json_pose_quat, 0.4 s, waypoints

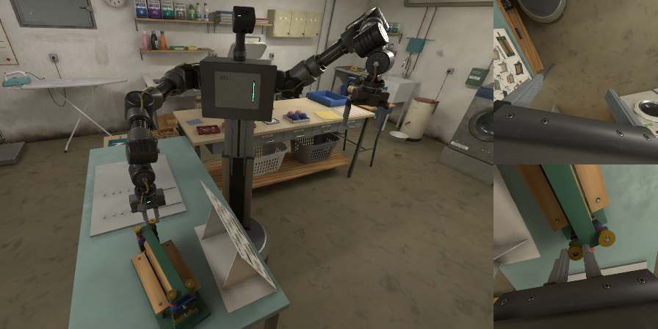R 653 -260 1013, 0 0 -100, 48 -88 0, 24. L 427 485 1356, 0 0 -100, 0 100 0, 110. Base. Camera 1287 96 1668, -85 -2 -52, -6 100 5
{"right": {"position": [0.653, -0.260, 1.013], "rotation": [0.001, -0.969, -0.248, 0.000], "gripper": 0.024}, "left": {"position": [0.427, 0.485, 1.356], "rotation": [0.000, 0.000, 1.000, 0.000], "gripper": 0.110}, "base": [0.000, 0.000, 0.000]}

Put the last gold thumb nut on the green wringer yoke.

{"right": {"position": [0.653, -0.259, 1.011], "rotation": [0.001, -0.971, 0.240, 0.002], "gripper": 0.012}, "base": [0.000, 0.000, -0.001]}
